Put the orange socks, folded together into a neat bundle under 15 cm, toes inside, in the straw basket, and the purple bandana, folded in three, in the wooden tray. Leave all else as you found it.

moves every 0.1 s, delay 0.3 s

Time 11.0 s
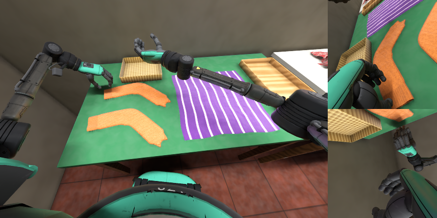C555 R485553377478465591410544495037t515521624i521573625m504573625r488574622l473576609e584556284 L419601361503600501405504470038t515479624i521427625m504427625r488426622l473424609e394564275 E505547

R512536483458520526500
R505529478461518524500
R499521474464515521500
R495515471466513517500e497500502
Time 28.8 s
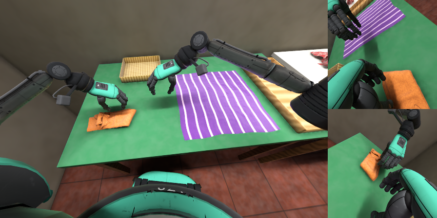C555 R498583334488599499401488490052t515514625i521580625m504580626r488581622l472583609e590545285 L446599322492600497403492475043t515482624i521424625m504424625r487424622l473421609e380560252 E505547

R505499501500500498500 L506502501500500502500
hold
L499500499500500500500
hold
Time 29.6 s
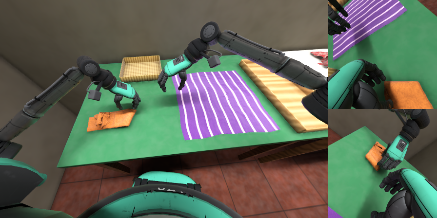C555 R508582336497600500401497490052t515514625i521580625m504580626r488581622l472583609e592542284 L457601325478597494405477477043t515482624i521424625m504424625r487424622l473421609e389567264 E505547

L505519489500505500500
L504520490500504500500
L503519493500503500500t500497500i500503500m500502500r500503500l500502500
L501515495500502500500t500495500i500505500m500505500r500505500l500504500
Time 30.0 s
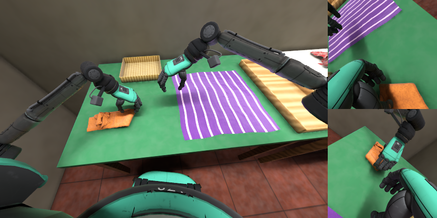C555 R508582336497600500401497490052t515514625i521580625m504580626r488581622l472583609e592542284 L458606321478597495404477481043t515482624i521424625m504424625r487424622l473421609e389568263 E505547

L499509498t500495500r500505500
L497505499t500495500i500504500m500505500r500505500l500504500
R500500500 L496505500t500496500i500504500m500505500r500505500l500504500
L496505500t500496500i500504500m500505500r500505500l500504500
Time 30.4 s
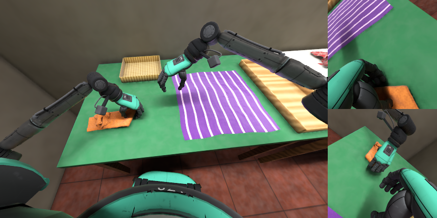C555 R508582336497600500401497490052t515514625i521580625m504580626r488581622l472583609e592542284 L459613319478597496404478485039t515480624i521427625m504426625r487426622l473423609e389570260 E505547

L495505500t500496500i500504500m500505500r500505500l500504500
L495505499t500495500i500504500m500505500r500505500l500505500
L495505499t500495500m500505500r500505500l500505500
Lt500495500i500503501m500505500r500505500l500505500
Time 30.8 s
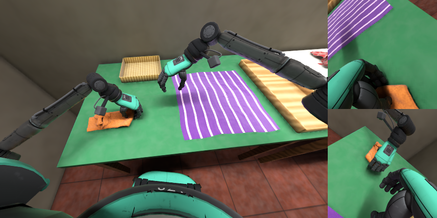C555 R508582336497600500401497490052t515514625i521580625m504580626r488581622l472583609e592542284 L459613319479598496404479485029t515476625i521431625m504432625r487432622l473428609e388570260 E505547

L496504499t500494500i500502501m500505500r500506500l500505500
L495504499t500494500i500503501m500505500r500506500l500506500
L495505499t500493499i500504500m500505500r500506500l500506500
L496505499t500493499i500504500m500505500r500506500l500506500
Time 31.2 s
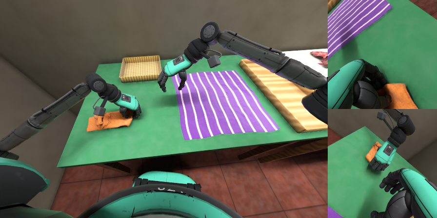C555 R508582336497600500401497490052t515514625i521580625m504580626r488581622l472583609e592542284 L458613319479598497404479485020t515472625i521435625m504438625r487438622l472434609e388569260 E505547

L496505499t500492499i500504500m500506499r500506500l500506500
L496505500t500498499i500504500m500506499r500506499l500506500
L496505500i500504500m500506499r501507499l500506500
L496505499i500505500m500506500l500506500
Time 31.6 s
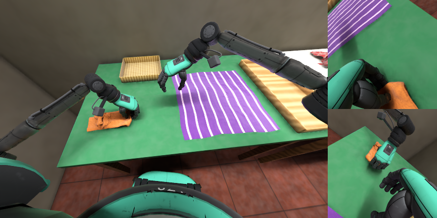C555 R508582336497600500401497490052t515514625i521580625m504580626r488581622l472583609e592542284 L457613319478598497404478485011t515468625i521441625m504443626r487445622l472442609e387569259 E505547

L495504499m500506500
L494501499500500499500i500505500m500506500
L493496499500500497500i500505500m500505499r500501500
L488486498501500494500i500506499
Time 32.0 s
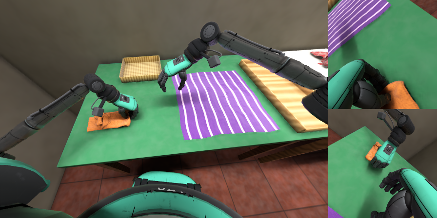C555 R508582336497600500401497490052t515514625i521580625m504580626r488581622l472583609e592542284 L456614319478598497404478485007t516469625i521445625m504448626r488452622l472449610e387568259 E505547

L482475497501500491500
L474468496502500488500t501480494i499509496m501506497
L467467495502500487500t503465485i498516492m501511494e474455471
L467474495502500488500t505455477i498522488m502514492e481461472
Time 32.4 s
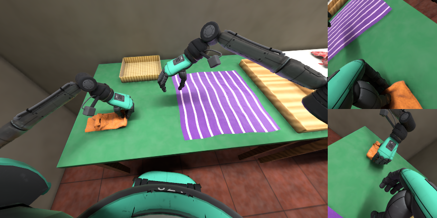C555 R508582336497600500401497490052t515514625i521580625m504580626r488581622l472583609e592542284 L454611318483598497403482484005t516470625i521448626m504451626r488453622l472451610e384565256 E505547

L470482496502500490500t505457477e493491473
L469487496501500491500e503519473
L461492494501500490500t505458477i497525488m501515491e509530472
L453497492501500488500i497526487e511529473
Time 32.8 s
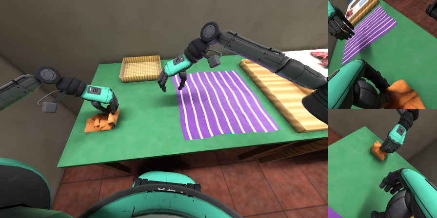C555 R508581336497600500401497490052t515514625i521580625m504580626r488581622l472583609e592542284 L440597316502600501401502484001t516466624i522449626m506450627r488453622l472451610e374549245 E505547

L452507492501500487500t505458477e511525478
L455515493502500487500i497527486e510520486
L463522494502501487500
L471526495501501488500
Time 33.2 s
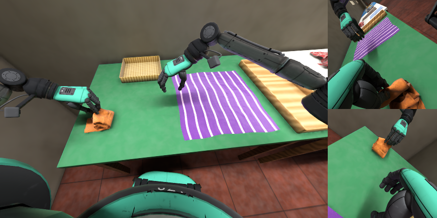C554 R508582336497600500401497490052t515514625i521580625m504580626r488581622l472583609e592542284 L423595314520598504403520484000t516464624i522448626m503450627r488453622l472451610e377559232 E505547

L480524497501500490500
L488520498501500493500
L494513498500500496500t503468484i498519491m502509493r499495501l499496500
L497506499t501491496i500498499m501492499r500489500l498485501
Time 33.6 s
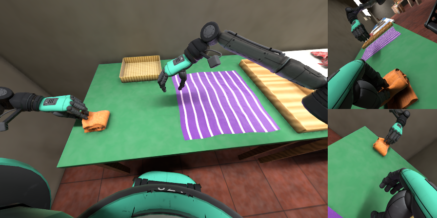C555 R508582336497600500401497490052t515514625i521580625m504580626r488581622l472583609e592542284 L410602312536593506408537485000t516464624i521448626m503450627r488453622l472451610e381567228 E505547

L497500499500500500500t499510500i500485499m501485499r499479500l500478501
L495497499t499504502i500495500m500495499r500495500l501493500
L491493499t499505502i500497499m500497499r500497500l502499499
L488489498499501501500t500505501i500496499m500496499r501496500l501499499
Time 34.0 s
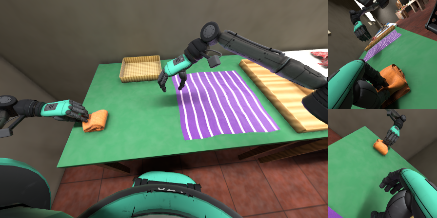C555 R508582336497600500401497490052t515514625i521580625m504580626r488581622l472583609e592542284 L407608312543590507411544486003t516462623i521444627m504444627r487446622l470442610e382570229 E505547

L489485499498502503500t500510499i500490499m500489499r500488499l500490499
L493484502496504505500t500515500i500484500m500485500r500483500l500486500
L502484505494506507500t500516499i500484500m500484500r500488500l500487500
L511485507492507510500t500512500r500489500l501490500e488476517
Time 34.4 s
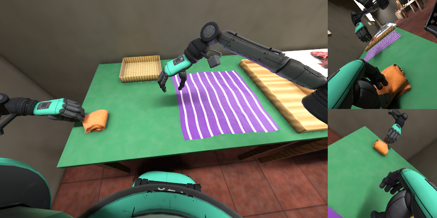C555 R508582336497600500401497490052t515514625i521580625m504580626r488581622l472583609e592542284 L402604311542590506411543486017t515469625i521437625m504437625r487437622l472435610e381568229 E505547

L520488507493506513500l501493499
L528493505495504515500
L536497504498501516500l500498500
L540499504501500516500
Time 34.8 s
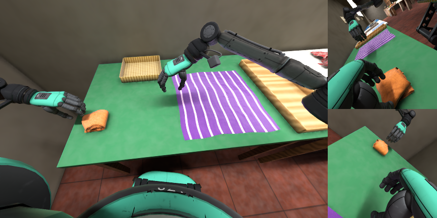C555 R508582336497600500401497490052t515514625i521580625m504580626r488581622l472583609e592542284 L404598313530595494405530491052t515486624i521420625m504420625r487421622l472419610e377561235 E505547

L539500504502499515500e495481510
L535501503502499514500
L526501502501499510500
L516501502501499506500
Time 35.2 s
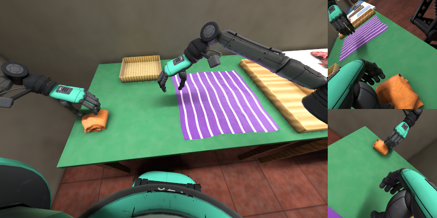C555 R508581336497600500401497490052t515514625i521580625m504580626r488581622l472583609e592542284 L419597314506599491400505493054t515488624i521419625m504419625r487418622l472416609e374553239 E505547

L508500501
hold
hold
hold
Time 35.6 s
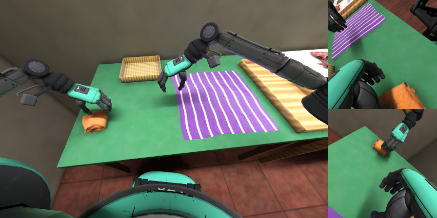C555 R508582336497600500401497490052t515514625i521580625m504580626r488581622l472583609e592542284 L428598315492599492401491492054t515488624i521419625m504419625r487418622l472416609e373545245 E505547

L501503500501500502500
L501506499501498504500
L501510497502497506500
L502515497503496508500
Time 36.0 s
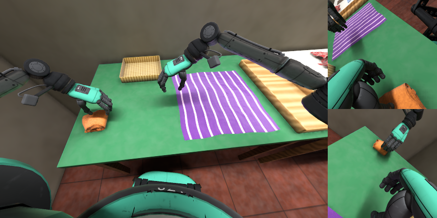C555 R508582336497600500401497490052t515514625i521580625m504580626r488581622l472583609e592542284 L428598315492599492401491491054t515488624i521419625m504419625r487418622l472416609e373545245 E505547

L502519497502496509500
L501519498502496507500
L501518499502497504500
L500517499501499502500
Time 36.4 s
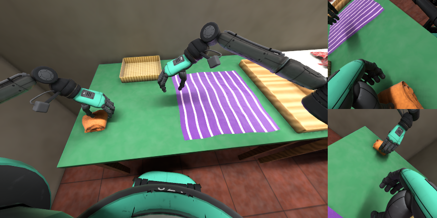C555 R508582336497600500401497490052t515514625i521580625m504580626r488581622l472583609e592542284 L428604314482598495403481486054t515488624i521419625m504419625r487418622l472416609e373543245 E505547

L500513499
L500510500t500497500i500503500m500503500r500503500l500502500
L499506500t500494500i500505500m500505500r500505500l500504500
L498505499t500494500i500505500r500505500
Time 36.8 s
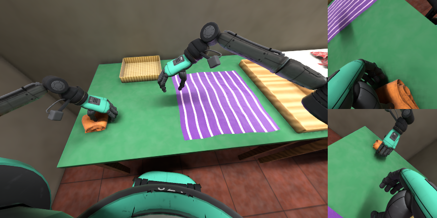C555 R508582336497600500401497490052t515514625i521580625m504580626r488581622l472583609e592542284 L428611314476597496405476483055t515488624i521419625m504419625r487418622l472416609e373545245 E505547

L497505499i500505500m500505500r500505500l500504500
Lt501499500i500504500m500505500r500505500l500504500
L497505500t501500500i500504500m500505500r500505500l500504500
L497504500i500504500m500505500r500505500l500504500
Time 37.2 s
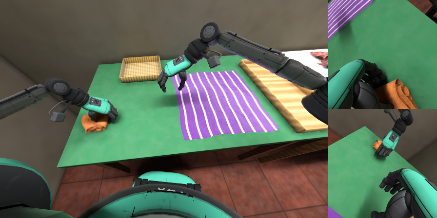C554 R508582336497600500401497490052t515514625i521580625m504580626r488581622l472583609e592542284 L428613314476597496405476483050t514488624i521423625m504424625r487423622l472420609e373547245 E505547

L497504499i500504500m500505500r500505500l500504500
L497504499i500504500m500505500r500505500l500504500
L496504500i500504500m500505500r500505500l500504500
Li500504500m500505500r500505500l500505500
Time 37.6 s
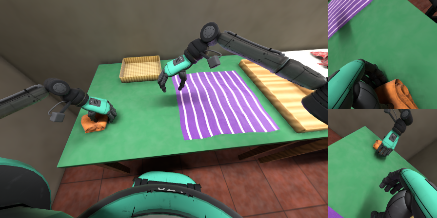C554 R508582336497600500401497490052t515514625i521580625m504580626r488581622l472583609e592542284 L427613314476597496405475483044t514488624i521428625m504430625r487429622l472425609e373546245 E505547

L497505499i500504500m500505500r500505500l500505500
L497505499i500504500m500505500r500505500l500505500
L497505499i500504500m500505500r500505500l500506500
L496505500i500504500m500505500r500505500l500506500
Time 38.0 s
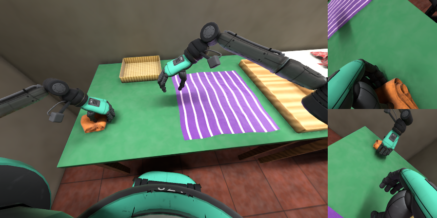C554 R508582336497600500401497490052t515514625i521580625m504580626r488581622l472583609e592542284 L427613314475597496405475483039t515488624i521433625m504435625r487435622l472429609e373545244 E505547

L496505500i500504500m500505500r500505500l500506500
L496505499i500504500m500505500r500506500l500506500
L496505499i500504500m500505500r500506500l500506500e499495500
Li500504500m500506499r500506500l501506500
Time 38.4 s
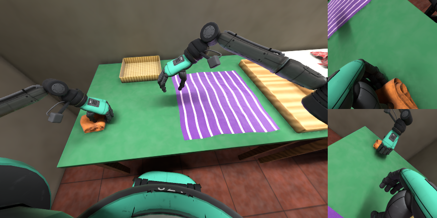C554 R508582336497600500401497490052t515514625i521580625m504580626r488581622l472583609e592542284 L426613314475597496405475483033t515488624i521438625m504441625r487441622l472437609e372544244 E505547

L497504499i500504500m500506499r500506500l501506500
L496502499500500497500i500505500m500506499r500506500l500506500e500503495
L494495499501499494500i500505500m500505500l500506500e501512487
L492487499501498491500i500505500e502521479
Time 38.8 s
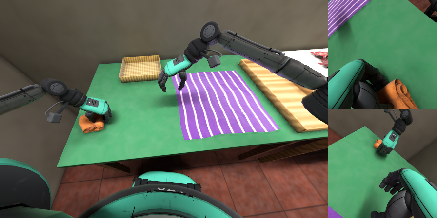C555 R508581336497600500401497490052t515514625i521580625m504580626r488581622l472583609e592542284 L425613313475597496405475483029t514489624i521443625m504447625r487448622l472445610e372542244 E505547

L490478499502497488500i500505499e505528474
L490470502503496485500i500505499e507529475
L492465508504494484500t500489500i500501500e507522485
L495464515505492485500t501473496i499507497m501505498e505514494
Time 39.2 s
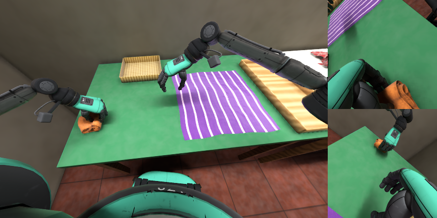C555 R508582336497600500401497490052t515514625i521580625m504580626r488581622l472583609e592542284 L423609313485599497403484480024t515489624i521448626m504452625r487453622l472451610e372546239 E505547

L499465523505491486500t503458489i498516493m501509496e502505503
L502465529505490486500t505455481i497522488m501511493e500499510
L503465531506489487500t499502503i501497502m500496502e499497512
L504466532506488487500t500502504i501495502m500491503r500496500l500496500
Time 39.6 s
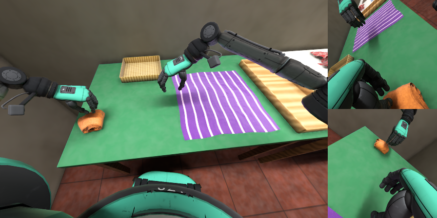C555 R508582336497600500401497490052t515514625i521580625m504580626r488581622l472583609e592542284 L422594318507600504405508470003t515472623i521454624m504455624r487453622l472452610e375556232 E505547

L505470534505487489500t500501503
L507474536505486491500t500495501
L511483539504485493500t500494500
L514490542503484495500t500495500
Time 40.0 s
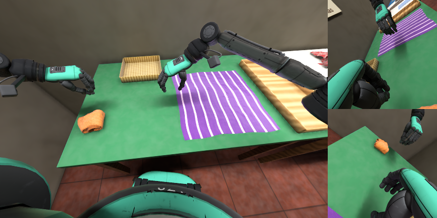C555 R508582336497600500401497490052t515514625i521580625m504580626r488581622l472583609e592542284 L424579333525596514415529456000t515465624i521451625m504453625r487452622l472450610e375555237 E505547

L512495540502485498500t501491497i499505498m500502498
L510499536501486500500t502480492i499511495m500505497e505501522
L512500536501485500500t504470485i498517492m501508496e512522525
L516501541502484499500t504474488i498515493m501506497
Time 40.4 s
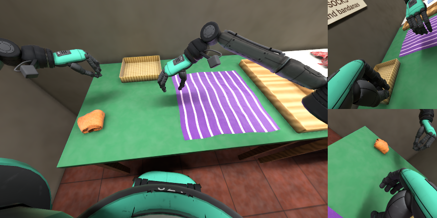C555 R508582336497600500401497490052t515514625i521580625m504580626r488581622l472583609e592542284 L429572350529593524429538440000t515460625i521449626m504450626r487449622l472448610e373546245 E505547

L517501546502482500500t503485493i498510496m500504498
L518501548501481500500t501495497i498505498m499502499
L519500548501481500500t500503500i497500500m499500500
L519500548501482500500t500503500
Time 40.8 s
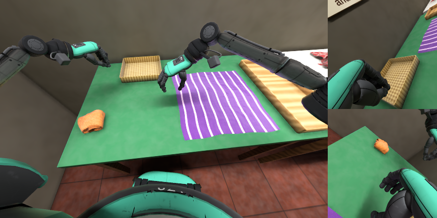C554 R508582336497600500401497490052t515514625i521580625m504580626r488581622l472583609e592542284 L433573365524592530442538428000t515454623i523450625m505451625r487449622l472448610e378552257 E505547

L519500548502482500500
L519501548501481501500
L519501548501481501500
L519500548501481501500t501499500
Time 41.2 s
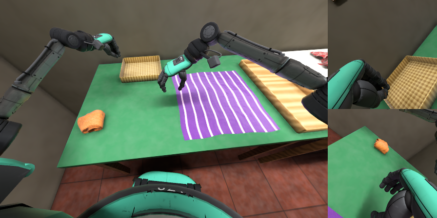C555 R508582336497600500401497490052t515514625i521580625m504580626r488581622l472583609e592542284 L442572389515592536467539414000t514458623i522449626m504451625r487449622l472448610e391560274 E505547

L518501546501481501500
L517501541502483500500
L515501534502486500500
L510500524501490501500
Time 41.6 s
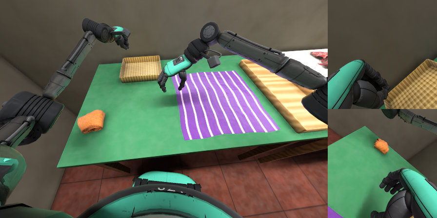C555 R508582336497600500401497490052t515514625i521580625m504580626r488581622l472583609e592542284 L449572410504592539492539408000t514458623i522450626m504450625r487449622l472448610e411560291 E505547

L507500514500494501500
hold
L501501501
hold
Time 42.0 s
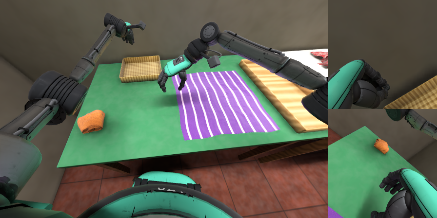C555 R508582336497600500401497490052t515514625i521580625m504580626r488581622l472583609e592542284 L454572423497592540508540409000t514458623i522450626m504450625r487449622l472448610e430553301 E505547

hold
L499500495500502501500t501500500i500500499m500499500r500498500l500498500
L497501489499504502500t500512502i501488502m499487502r499487502l498488502
L494503480497507503500t500530502i502469503m499474502r499475502l498474502
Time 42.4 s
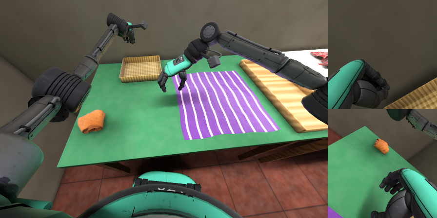C555 R508582336497600500401497490052t515514625i521580625m504580626r488581622l472583609e592542284 L454573424496592540509540409000t514458623i522450626m504450625r487449622l472448610e433551302 E505547

L491505472495510504500t500537501i500467501m501466500r499466500l500467499
L489506465493513504500t501529499i499471498r501475498l502473497
L489506461492515505500i498485497m501483499r502486498l502486497e461509480
L489506459492516505500t501505499m500491499r501492499l501494498
